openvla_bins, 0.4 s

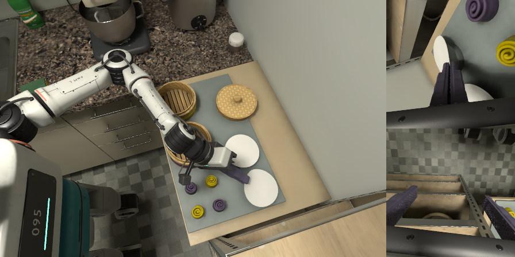R -49 413 425, 3 41 91, -18 -89 41, 128. L 154 153 684, 72 50 48, -60 11 79, 1. Camera 754, -3 -41 -91

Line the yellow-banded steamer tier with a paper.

128 128 128 128 128 128 255 126 109 89 128 128 128 0
